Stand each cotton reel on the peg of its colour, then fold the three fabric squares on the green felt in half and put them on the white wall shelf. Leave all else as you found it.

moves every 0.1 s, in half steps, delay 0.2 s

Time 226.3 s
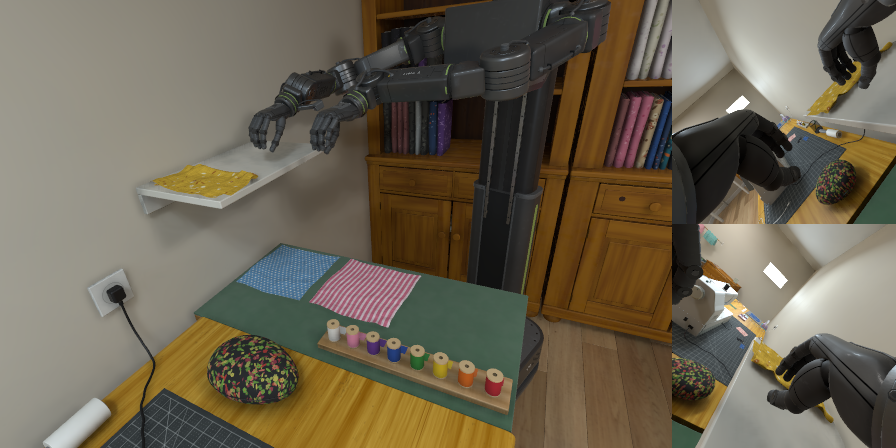C527 R457552472474588461451453427020t513523605i518555605m503556605r490556602l476557592e508527577 L491553458465588468563548561020t513477604i518444605m503445605r489444602l477442591e590520453

hold
hold
hold
hold
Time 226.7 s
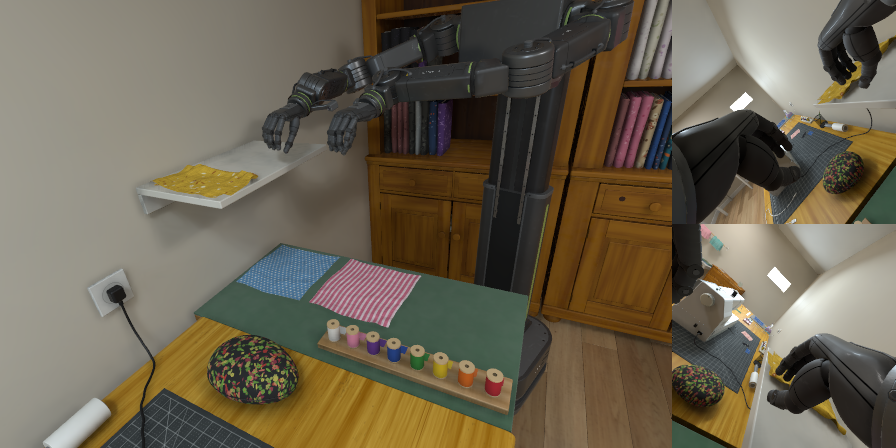C527 R460554469475588461452453426020t513523605i518555605m503556605r490556602l476557592e512527573 L495554455467588467563547562020t513477604i518444605m503445605r489444602l477442591e595521454

R521488497
hold
hold
hold
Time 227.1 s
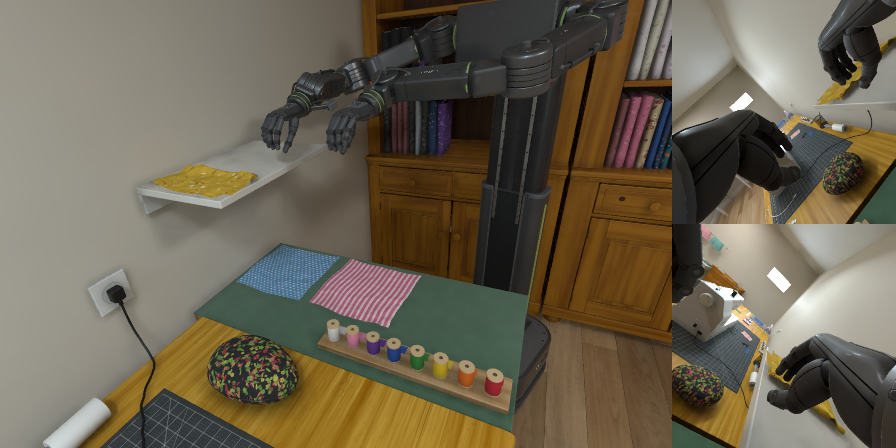C527 R462553469474588460453453426020t513523605i518555605m503556605r490556602l476557592e512527573 L497553455466588467563547562020t513477604i518444605m503445605r489444602l477442591e596520452

hold
hold
hold
hold
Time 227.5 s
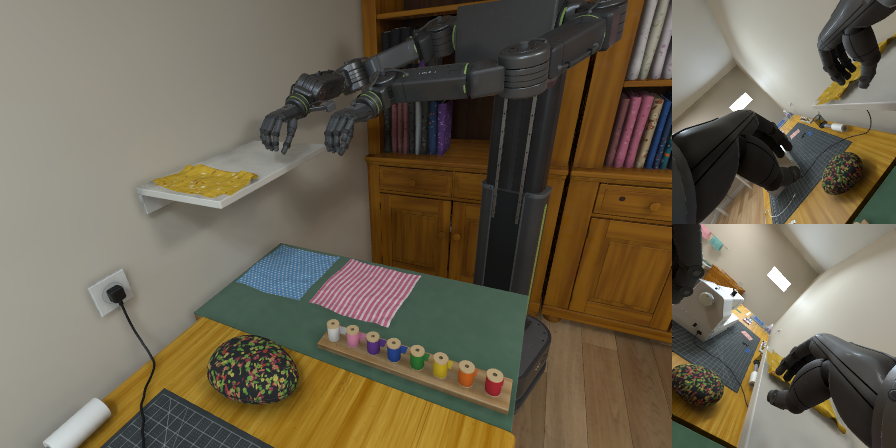C527 R460554469475588460452453426020t513523605i518555605m503556605r490556602l476557592e512527573 L495554455467588467563547562020t513477604i518444605m503445605r489444602l477442591e595520453

R513498499501500499500t500499500i500501500r500501500l500501500 L513498496501498499500t500501500i500499500m500498500r500498500l500498500
R521498499504500499500t500494500i500507500m500506500r500506500l500507500 L521500497504498496500t500507500i500493500m500493500r500493500l500493500
R538498497507500496500t500488500i500512500m500512500r500510500l500512500 L540498490507496493500t500512500i500488500m500487500r500488500l501490500
R558496495512498495500t500484500i500516500m500516500r500514500l500516500 L557498485512494492500t500517500i500484500m500484500r501485500l501486501
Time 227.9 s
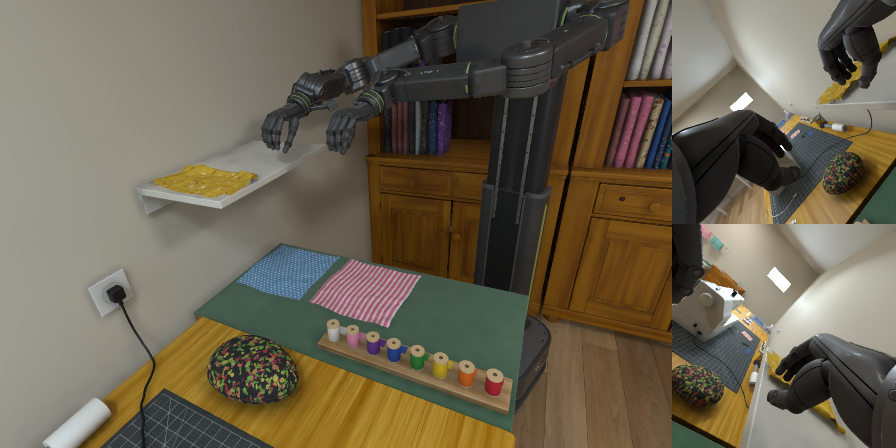C527 R461553469474588461453453426020t513523605i518556605m503556605r490556602l476558592e512527573 L496553455466588467563547562021t512477604i518444605m503444605r489444602l477442591e595520452

R578496493516498491500t500482500i500517500m500518500r500517500l501514498 L574496480515492489500t500518500i500482500m500482500r500483500l500483498e533472450
R592496491519498488500t500484500i500515500m500515500r500516500l501511497 L590496477518490487500t500515500i500485500m500486500r500485499l500487497e534430442
R599500493520498487500l500507497 L599498474519488485500e541402438
R602506496520496487500 L603504473519486482500e543398444
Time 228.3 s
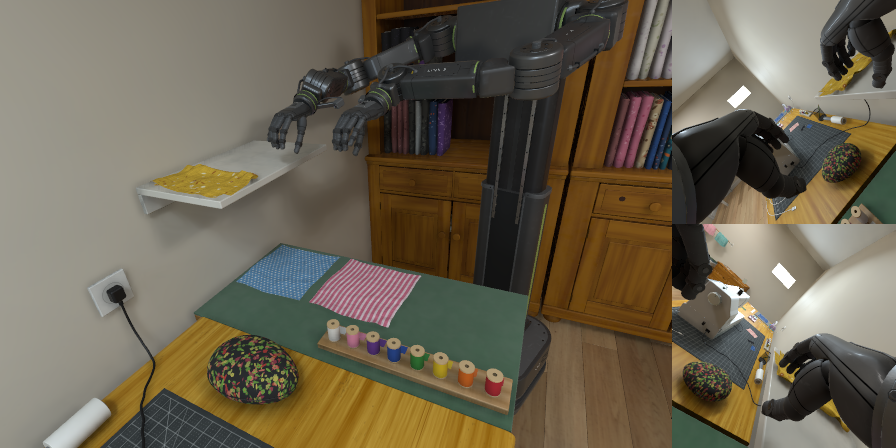C527 R468554468477591465452458423052t513507605i518572606m503572605r490571603l476575592e512527574 L503554453471591471563542566054t512493605i518427605m503427605r490427603l477425592e600520447

R599518501520496487500 L603514476521484481500r500499500e543416452
R593534507523496487500e500502492 L600528484521484481500e540438463
R580552513523496487500l500503499e503512492 L588548495522486483500e528456477
R566564518523496487500 L575566505522486483500e515464489
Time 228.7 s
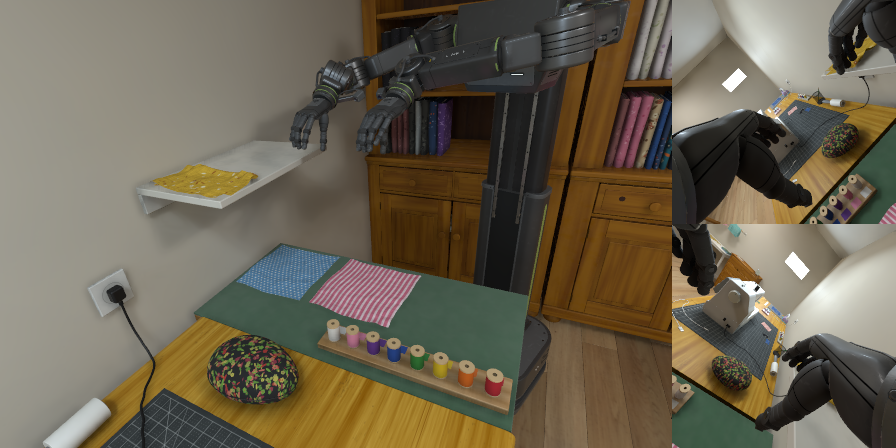C527 R483554468484595474450469419072t513497605i518581606m503581605r490581603l477579590e512527573 L517554450479595478561530573072t512503604i518418605m503419605r489418602l477418589e606506438

R553578525522496485500 L559580514522486483500e494476505
R541582527520498487500 L546586520521486481500e485482514
R534580528519498488500 L536582521519488482500e480504516
R529572525517498489500 L529572520516490485500e482518513
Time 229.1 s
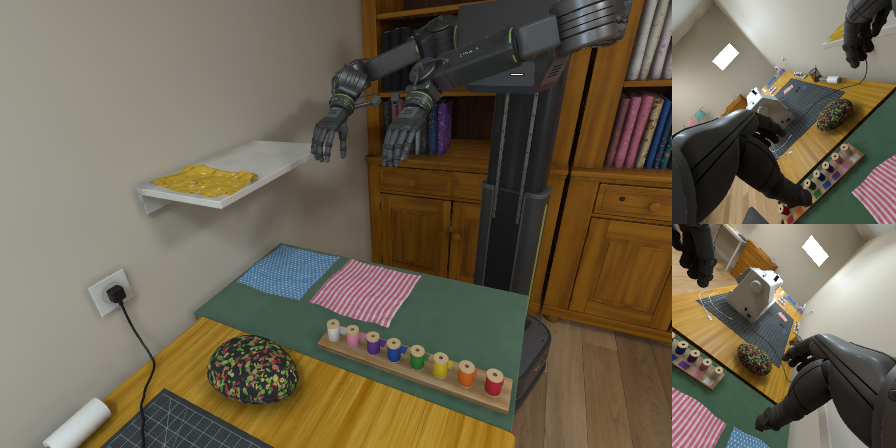C527 R494564470491599485450483415072t513497605i518581606m503581605r490582603l477582589e513529573 L529563450488599488558517580072t512503604i518418605m503419605r489418602l477418589e609500435

R523554519514498492500 L523558517512492489500e488526508
R518542513512498495500 L518544511510494493500e494522505
R512524508 L514526506e496518501
Le499510501
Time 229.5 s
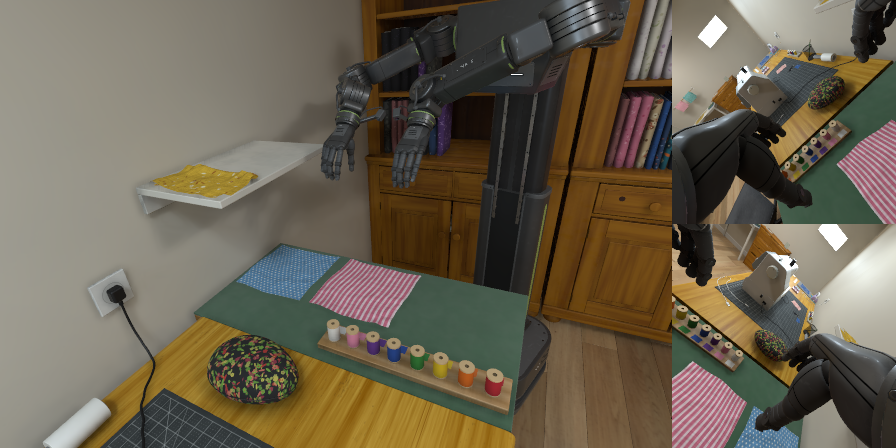C527 R498575475497600495450494413072t513497605i518581606m503581605r490582603l477582589e514532573 L534575454497600496554505584072t512503604i518418605m503419605r489418602l477418589e607501437

R506502503501500499500
L504500502
hold
R503498500
